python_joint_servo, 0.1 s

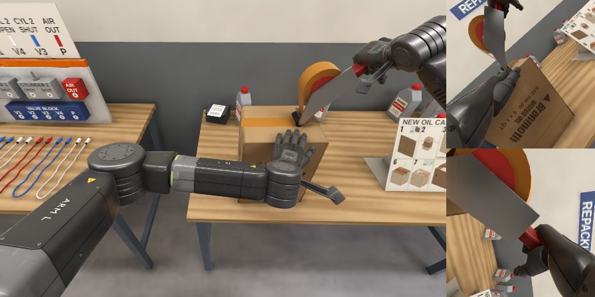R joints 77 53 -52 87 40 -68 -9, 636 -414 1227, 40 -55 -73, 89 42 18, 10, tips 3 15 126, 20 41 65, 5 40 64, -10 34 62, -20 33 61. L joints 75 -2 -93 94 13 -74 83, 466 -195 1031, 39 -17 -91, -83 36 -42, 32, tips 55 -104 74, 27 -146 94, 4 -155 99, -18 -147 95, -40 -123 85. Torso joints 384. Base. Head 0 43. Camera 74 -2 1481, 72 0 -69, 0 -100 0
right.servo_j([1.346, 0.919, -0.914, 1.516, 0.704, -1.185, -0.154])
right.gripper.move(0.010)
right.move_thumb(0.003, 0.015, 0.126)
right.move_index(0.020, 0.041, 0.065)
right.move_middle(0.005, 0.040, 0.064)
right.move_ring(-0.010, 0.034, 0.062)
right.move_little(-0.020, 0.033, 0.061)
left.servo_j([1.305, -0.030, -1.628, 1.647, 0.231, -1.300, 1.452])
left.gripper.move(0.032)
left.move_thumb(0.055, -0.104, 0.074)
left.move_index(0.027, -0.146, 0.094)
left.move_middle(0.004, -0.155, 0.099)
left.move_ring(-0.018, -0.147, 0.095)
left.move_little(-0.040, -0.123, 0.085)
torso.move(0.384)
base.move(0.000, 0.000, 0.000)
head.move(-0.001, 0.759)

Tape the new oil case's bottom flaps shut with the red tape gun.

right.servo_j([1.342, 0.975, -0.915, 1.447, 0.775, -1.099, -0.237])
right.gripper.move(0.007)
right.move_thumb(0.003, 0.022, 0.126)
right.move_index(0.021, 0.043, 0.060)
right.move_middle(0.005, 0.042, 0.058)
right.move_ring(-0.011, 0.036, 0.055)
right.move_little(-0.019, 0.036, 0.055)
left.servo_j([1.301, -0.032, -1.626, 1.633, 0.259, -1.291, 1.441])
left.gripper.move(0.029)
left.move_thumb(0.056, -0.104, 0.075)
left.move_index(0.027, -0.142, 0.098)
left.move_middle(0.005, -0.152, 0.102)
left.move_ring(-0.018, -0.144, 0.099)
left.move_little(-0.040, -0.123, 0.084)
head.move(-0.004, 0.759)
